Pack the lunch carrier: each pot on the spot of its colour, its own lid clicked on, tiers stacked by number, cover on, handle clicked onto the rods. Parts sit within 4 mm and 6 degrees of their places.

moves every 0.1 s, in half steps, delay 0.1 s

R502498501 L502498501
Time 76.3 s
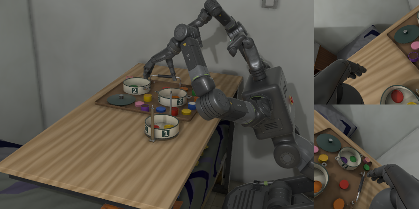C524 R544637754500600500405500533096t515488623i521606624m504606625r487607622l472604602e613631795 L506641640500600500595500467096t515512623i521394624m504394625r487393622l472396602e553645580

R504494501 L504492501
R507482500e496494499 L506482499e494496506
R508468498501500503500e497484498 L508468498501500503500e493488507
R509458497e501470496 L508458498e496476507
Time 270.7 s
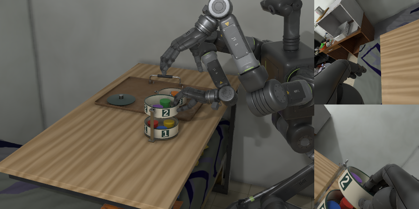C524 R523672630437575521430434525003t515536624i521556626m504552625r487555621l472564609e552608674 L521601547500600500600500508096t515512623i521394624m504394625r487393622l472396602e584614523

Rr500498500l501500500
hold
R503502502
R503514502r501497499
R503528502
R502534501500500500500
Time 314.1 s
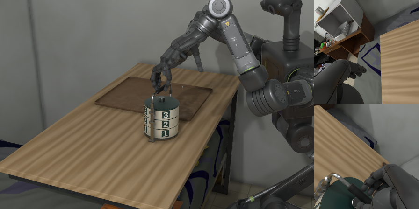C524 R506653638499600500406499535021t516528625i521565626m504564625r488565622l473567609e554600706 L521601547500600500600500508096t515512623i521394624m504394625r487393622l472396602e584614523

R502470501
R502470501
R502478501
R503488502
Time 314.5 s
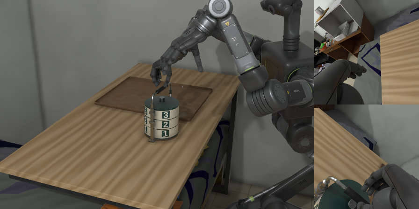C524 R506648638498600500406499535021t515529625i521565626m504565625r488565622l473567609e555598706 L521601547500600500600500508096t515512623i521394624m504394625r487393622l472396602e584614523

hold
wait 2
R502500501t500506500i500495500m500496500r500495500l500496500
R502502501r500494500l500495500
R503504502t500506500i500494500m500496501r500494500l500495500
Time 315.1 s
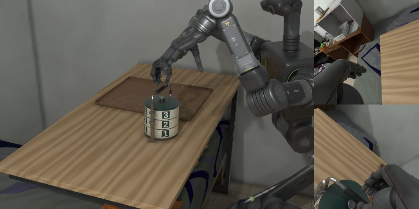C524 R506647638499600500406499535018t515530625i521563626m504564625r488564622l473566609e555597706 L521601547500600500600500508096t515512623i521394624m504394625r487393622l472396602e584614523

R503504502t500506500i500494500m500495500r500494500l500495500
R503510502t500505500i500494500m500495500r500494500l500495500
R502516501t500505500i500494500m500494500r500494499l500495500
R501520503t500505500i500495500m500495500r500495499l500495500
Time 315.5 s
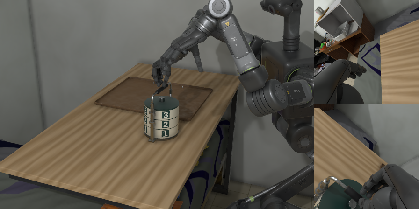C524 R506649638499600500406499535003t515538625i521556626m504557625r488556622l473559609e555598706 L521601547500600500600500508096t515512623i521394624m504394625r487393622l472396602e584614523

R501520503t500502500l500495500
R503530502t501507498i500496499m500499499r500495500l500494500
R503534502t501510496i500495497m501498498
R503536502i500496498
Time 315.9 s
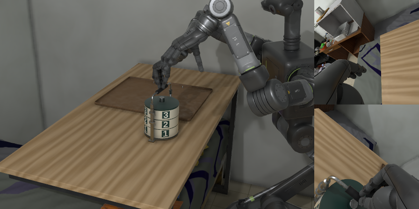C524 R506650638497600499406498535000t515539625i521552626m504554626r488551621l473553610e554599706 L522601548500600500600500508096t515512623i521394624m504394625r487393622l472396602e584614523

hold
hold
R503510502t501509497m500499499r501500500
R503488502t500499500i500505501m499507501r499509502l497509502e505486496
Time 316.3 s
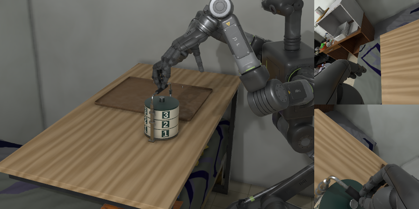C524 R506650638497600500406497535000t515539625i521553626m504555625r487548622l473550609e554600706 L522601548500600500600500508096t515512623i521394624m504394625r487393622l472396602e584615523

R503468502t500479502i501521502m499523502r497526502l496526503
R506448506t500467500i500530500m500526501r499534501l499535500
R518430519t500470499i500529498m500525499l502528497
R529418539r502511498
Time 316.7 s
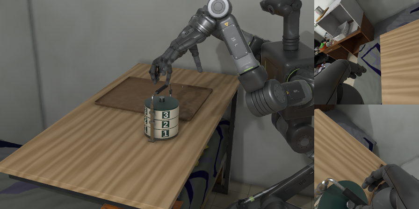C524 R506644639499600500406499535047t515516626i522577627m504578626r486578624l470581612e555596706 L521601547500600500600500508096t515512623i521394624m504394625r487393622l472396602e584614523

R544430561r501509498l502507498
R550452572e534476568
R546470564
R534480547
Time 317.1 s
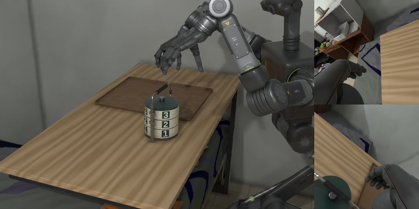C524 R515631650498600500406498535069t515505624i521589625m504589625r487589622l473590609e561591716 L522601548500600500600500508096t515512623i521394624m504394625r487393622l472396602e584614523

R518490524
hold
hold
R502498501
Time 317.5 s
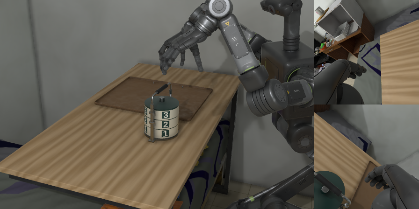C524 R518630655498600500406499535069t515505624i521589625m504589625r487590621l473590609e564590722 L521601548500600500600500508096t515512623i521394624m504394625r487393622l472396602e584614523

hold
hold
hold
hold
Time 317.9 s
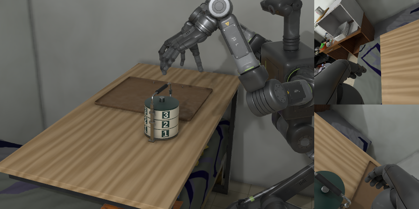C524 R518630655499600500406499535069t515505624i521589625m504589625r487590621l473590609e564590722 L521601548500600500600500508096t515512623i521394624m504394625r487393622l472396602e584614523

hold
hold
hold
hold
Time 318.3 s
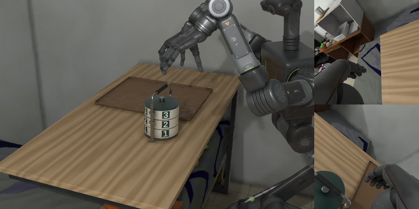C524 R518630655499600500406499535069t515505624i521589625m504589625r487590621l473590609e564590722 L521601548500600500600500508096t515512623i521394624m504394625r487393622l472396602e584614523

done
